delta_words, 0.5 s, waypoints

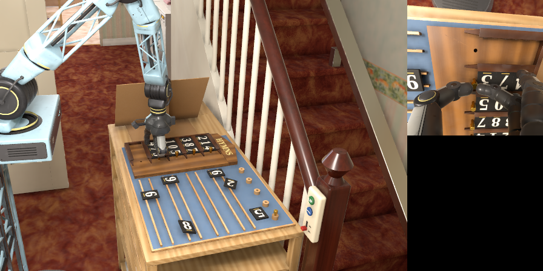R -150 881 1542, -1 100 5, -30 -5 95, 6, tips 0 -17 158, 30 97 176, 0 12 160, -30 98 176. Camera 936, 1 46 89, 100 -3 0

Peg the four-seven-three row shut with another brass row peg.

R down 6 close 6t500504498i500500500m500494497r500500500
